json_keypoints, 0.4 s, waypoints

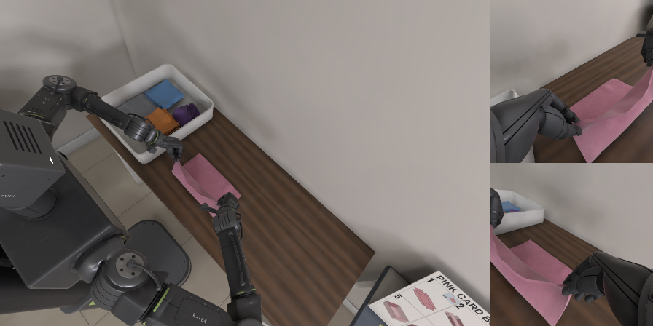R 408 -169 925, -13 37 -92, 98 20 -6, 0, tips 13 35 106, 17 46 106, 4 43 107, -11 38 102, -23 40 92. L 409 78 925, -14 -38 -92, -98 19 7, 0, tips 12 -30 106, 18 -43 106, 3 -43 107, -11 -39 102, -23 -40 92. Base. Camera 188 -357 1828, 40 24 -89, 70 -70 13
{"right": {"points": [423.8, -212.7, 1035.8, 397.9, -170.7, 926.0, 417.4, -166.6, 924.8], "thumb": [12.7, 34.5, 105.7], "index": [17.4, 45.6, 106.4], "middle": [3.7, 42.8, 106.7], "ring": [-10.6, 38.0, 101.9], "little": [-23.5, 40.2, 91.8]}, "left": {"points": [425.5, 123.4, 1035.2, 399.5, 80.2, 925.9, 419.0, 76.4, 924.6], "thumb": [12.2, -30.5, 105.9], "index": [18.0, -42.5, 105.6], "middle": [2.6, -42.9, 106.8], "ring": [-11.0, -38.7, 102.2], "little": [-22.6, -40.1, 92.2]}, "base": [0.0, 0.0, 0.000]}

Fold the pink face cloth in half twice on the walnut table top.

{"right": {"points": [468.4, -216.6, 1012.7, 428.9, -169.6, 909.1, 448.3, -167.8, 904.5], "thumb": [14.3, 56.5, 98.2], "index": [16.6, 34.2, 102.1], "middle": [4.1, 35.1, 103.1], "ring": [-10.6, 37.9, 101.9], "little": [-23.4, 40.2, 91.8]}, "left": {"points": [471.8, 129.9, 1010.8, 432.0, 80.3, 908.6, 451.3, 78.9, 903.7], "thumb": [14.4, -51.3, 97.9], "index": [16.9, -30.7, 100.7], "middle": [3.6, -36.0, 102.9]}}
